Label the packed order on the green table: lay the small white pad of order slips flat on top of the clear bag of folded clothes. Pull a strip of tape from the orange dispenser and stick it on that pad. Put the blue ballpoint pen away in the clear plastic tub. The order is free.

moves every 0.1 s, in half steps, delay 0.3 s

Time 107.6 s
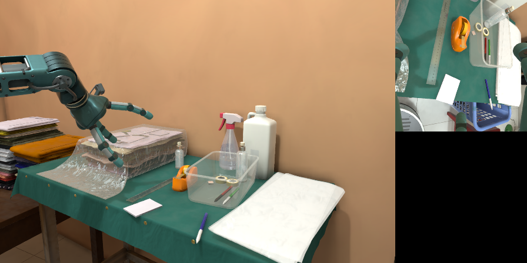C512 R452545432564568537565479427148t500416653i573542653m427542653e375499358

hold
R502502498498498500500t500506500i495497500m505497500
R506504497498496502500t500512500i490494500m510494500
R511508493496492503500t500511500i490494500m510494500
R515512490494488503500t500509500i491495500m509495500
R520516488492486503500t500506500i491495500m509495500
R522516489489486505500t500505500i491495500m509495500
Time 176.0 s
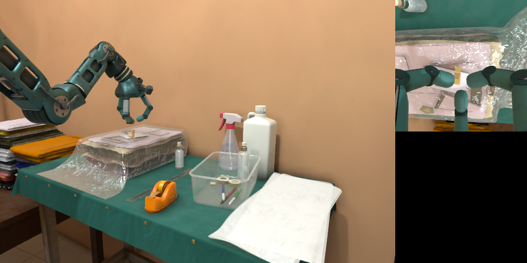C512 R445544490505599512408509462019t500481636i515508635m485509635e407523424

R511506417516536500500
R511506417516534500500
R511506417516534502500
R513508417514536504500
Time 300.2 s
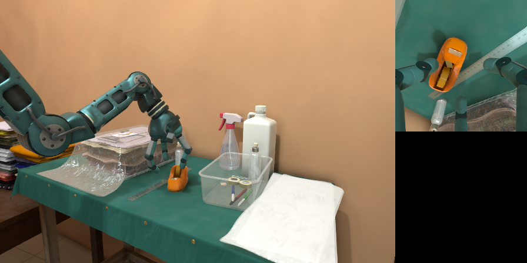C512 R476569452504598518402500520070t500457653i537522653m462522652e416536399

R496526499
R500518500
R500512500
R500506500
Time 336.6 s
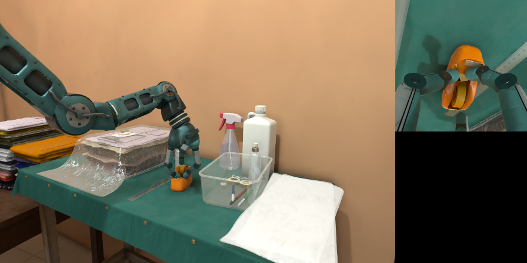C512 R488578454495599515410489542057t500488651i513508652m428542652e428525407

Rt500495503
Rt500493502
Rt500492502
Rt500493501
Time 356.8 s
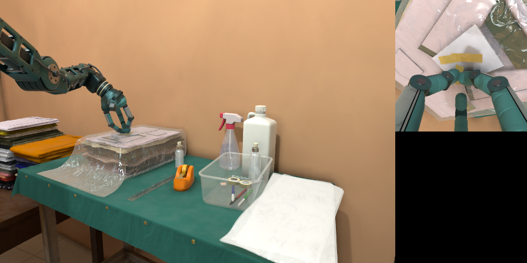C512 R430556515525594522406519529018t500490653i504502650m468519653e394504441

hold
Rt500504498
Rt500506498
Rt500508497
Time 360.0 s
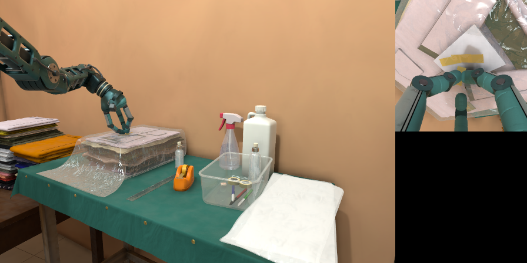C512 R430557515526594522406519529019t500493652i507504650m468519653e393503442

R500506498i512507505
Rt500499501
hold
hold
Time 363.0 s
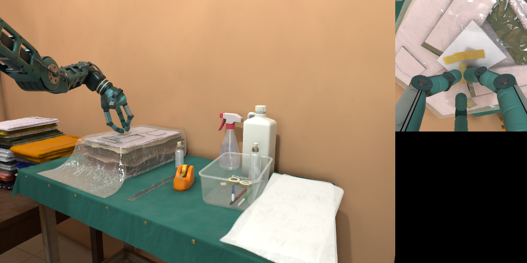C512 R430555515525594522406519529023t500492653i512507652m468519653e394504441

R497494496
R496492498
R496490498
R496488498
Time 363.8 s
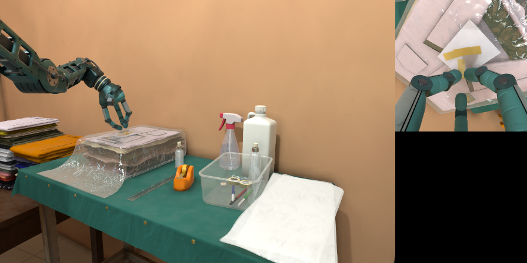C512 R429551514525594522406519529023t500492653i512507652m468519653e393505441

hold
R507502511
R514506520
R517510522
R514514520
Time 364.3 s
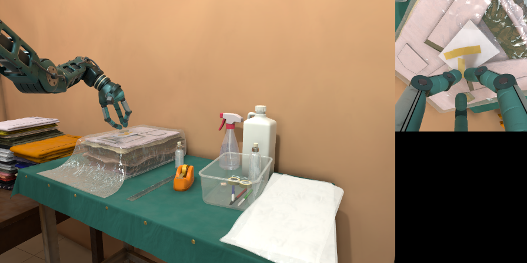C512 R429551514525594522406519529023t500492653i512507652m468519653e393505441

R508514513
R503512506
R502510502
R500508500
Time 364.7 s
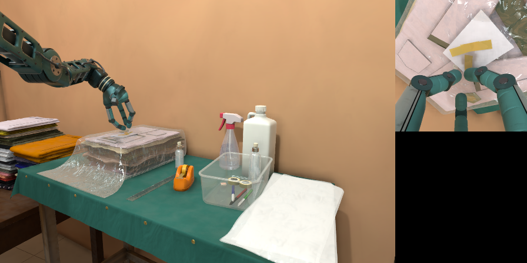C512 R432553518525594522406519529023t500492653i512507652m468519653e394497445

R500506500
R500504500
R500502500
hold
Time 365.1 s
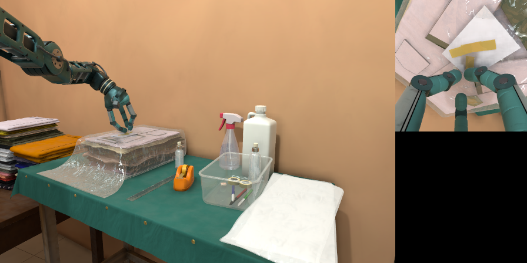C512 R432555519525594522406519529023t500492653i512507652m468519653e395494446

Ri501501501
Ri502501501
hold
R502500496i502501501
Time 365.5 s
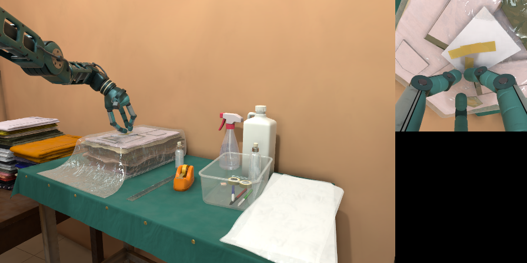C512 R432555519525594522406519529023t500492653i512507652m468519653e395494446

R503498494i503502501
R503500492
R503500492
R503504494i501501501
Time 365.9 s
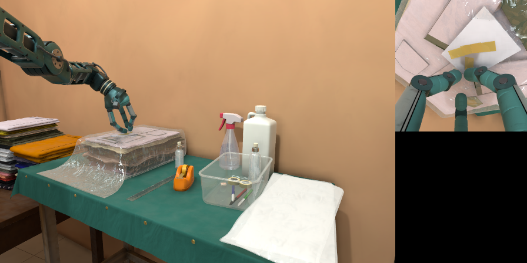C512 R432555519525594522406519529023t500492653i512507652m468519653e395494446

R501506496i500500501
R500508500
R500508500i501500501
R502508500i503502501
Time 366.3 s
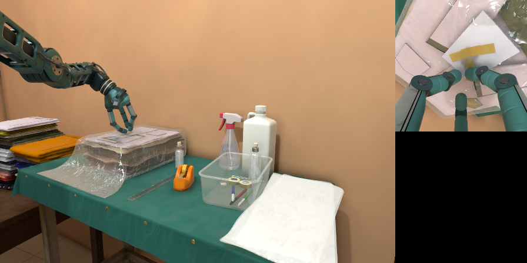C512 R433555517525594522406519529024t500492653i513507653m468519653e395498444

R502510500i505503502
Ri508504503
Ri511506505
R500506500i512507505
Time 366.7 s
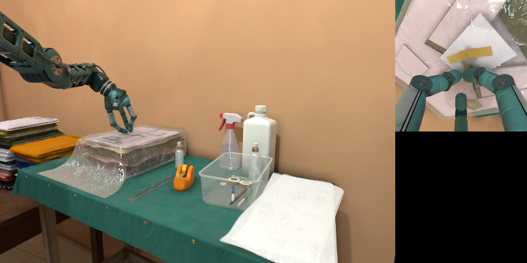C512 R433556517525594522406519529021t500492653i510506651m468519653e395498444

hold
Ri512507505
hold
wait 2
R498506498
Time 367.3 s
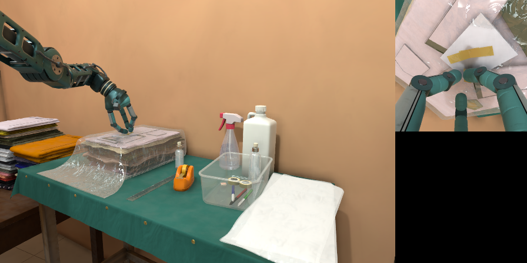C512 R433556517525594522406519529022t500492653i511506651m468519653e395498444

R498504498
R498504498i510506504
R500502498
Ri508505504
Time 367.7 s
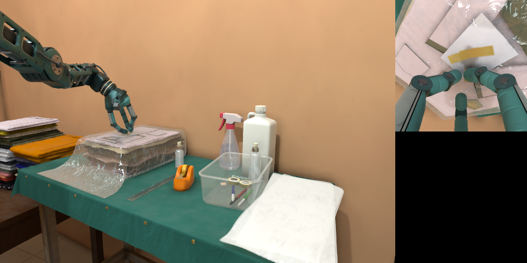C512 R433556517525594522406519529023t500492653i512507652m468519653e395498444

R500502500i506504504
R498502500i504502503
R498500500i503502503
R500500498i502501501
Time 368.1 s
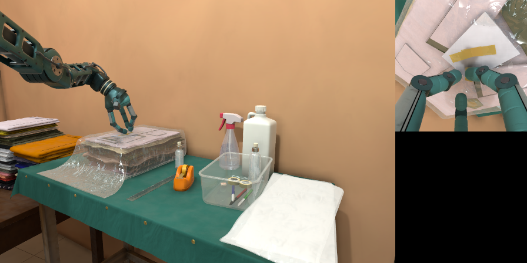C512 R433555517525594522406519529024t500492653i514508653m468519653e395498444

R500496500i501501500
R500492500i500500499
R500486500i499500498
R500482500i499499499
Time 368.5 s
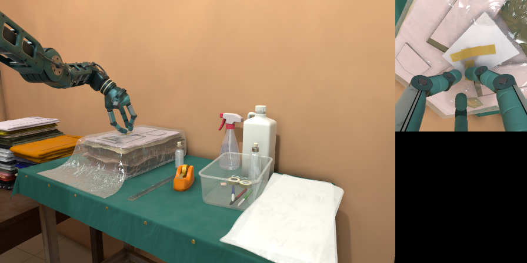C512 R433555517525594522406519529024t500492653i513508654m468519653e395498444

R500478500
R500478500
R500486500
R500494500
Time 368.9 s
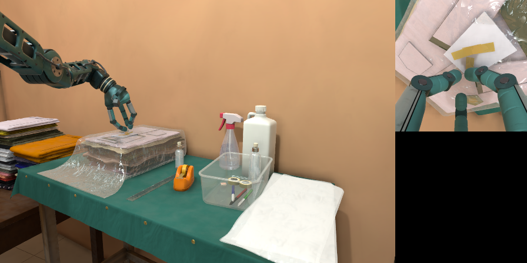C512 R433553517525594522406519529023t500492653i512507652m468519653e395499444

hold
hold
R511500491
R524498483
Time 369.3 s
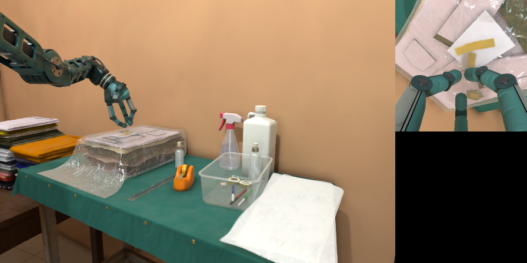C512 R433550517525594522406519529023t500492653i512507652m468519653e395499444

R535502476
R538504475
R536510474
R531512480
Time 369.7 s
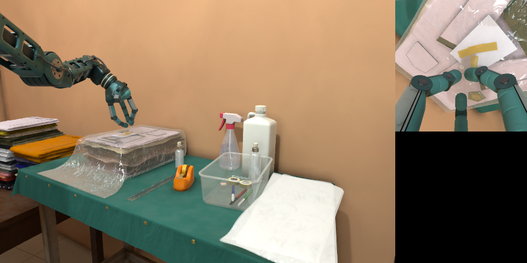C512 R435549515525594522406519529023t500492653i512507652m468519653e396501442

R522516487
R511520491
R504518497
R500514500
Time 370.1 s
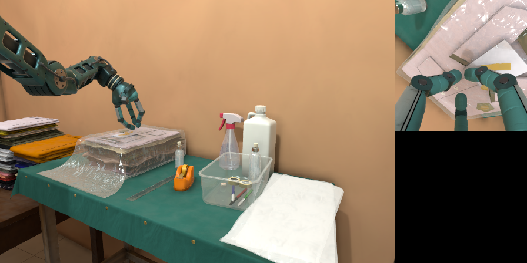C512 R442551511525594522406518529023t500492653i512507652m468519653e400507439

R498508504
R493504505
R493500507
R493500507
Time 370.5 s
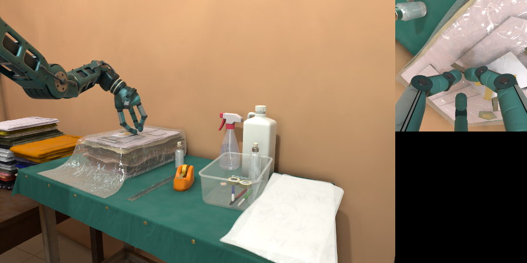C512 R444554510525594522406519529023t500492653i512507652m468519653e401509437

R493500509
R493500507
R493498507
R493500505
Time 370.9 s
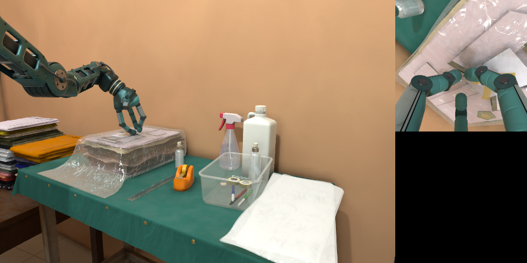C512 R442555511525594522406519529023t500492653i512507652m468519653e400507438

R493500507
R495500505
hold
hold
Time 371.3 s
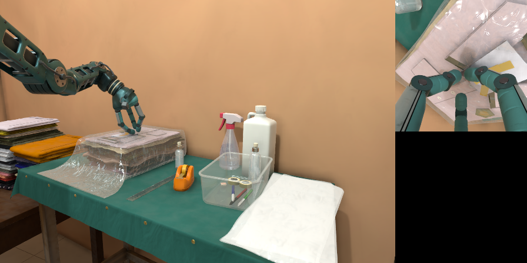C512 R441555512525594522406519529023t500492653i512507652m468519653e399505440

hold
R500500498
R502498496
R505492495
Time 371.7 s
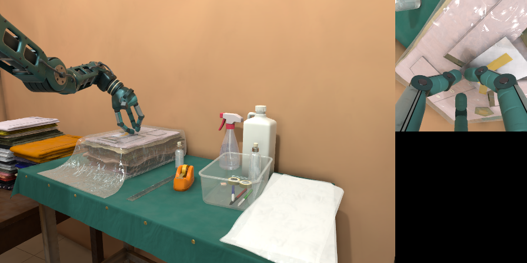C512 R440555513525594522406519529023t500492653i512507652m468519653e399504440

R504486497
R500478498
R496470498
R490466499
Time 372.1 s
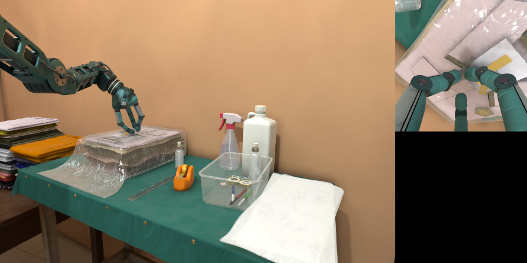C512 R441554513525594522406519529023t500492653i512507652m468519653e399505440

R486466500
R486472502
R488482502
R494492501
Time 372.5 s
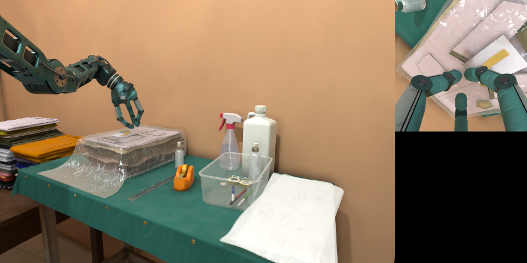C512 R440549512525594522406519529023t500492653i512507652m468519653e399505440

hold
hold
hold
R497482494t500486500i507504500m513493500
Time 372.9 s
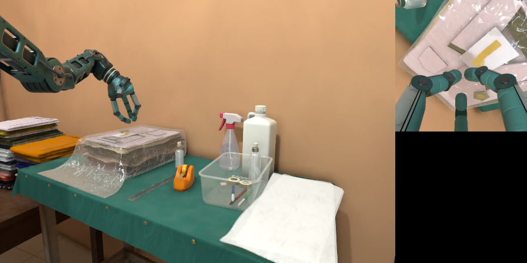C512 R438545513525594522406519529023t500492653i512507652m468519653e398505441

R494462483t500481500i512507500m508495500
R488448466t500480499i516509500m501500499
R483446447t500481500i516509500m491505499
R477452432t500481500i516509500m486508500
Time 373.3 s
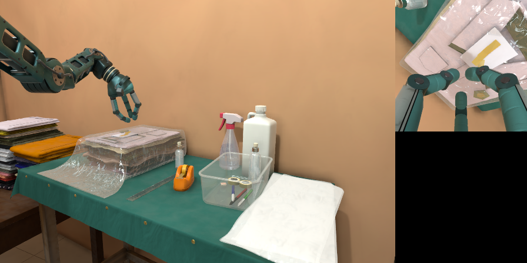C512 R437542512525594522406519529027t500484653i515509652m473515653e398505440

R474464424t500484500i514508500m486508500
R473474428t500490500
R476478436
R482482449
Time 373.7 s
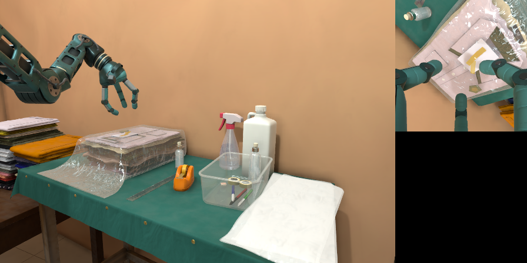C512 R434532501525594522406519529064t500459653i535520652m465520653e396511436

R487486460
R493492477
hold
hold
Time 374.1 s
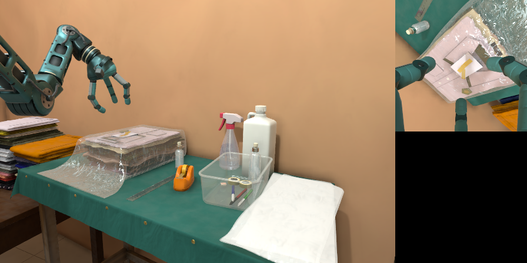C512 R429528488525594522406519529079t500452653i541524652m458524652e393519431

hold
hold
hold
hold
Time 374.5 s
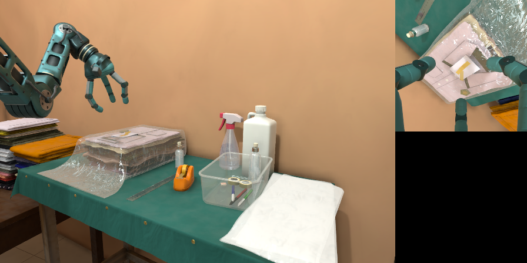C512 R429527486525594522406519529079t500452653i541524652m458524652e393520430

hold
hold
hold
hold
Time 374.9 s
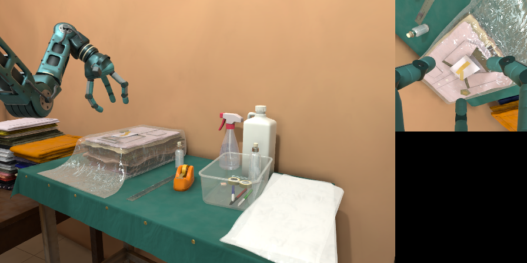C512 R429527486525594522406519529079t500452653i541524652m458524652e393520430

hold
hold
hold
hold
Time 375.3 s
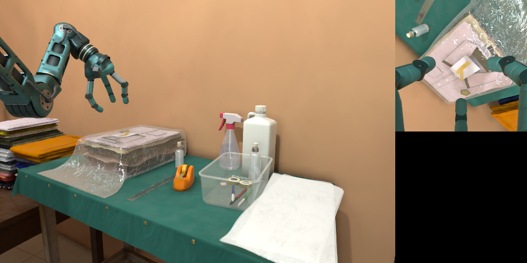C512 R429527486525594522406519529079t500452653i541524652m458524652e393520430

done
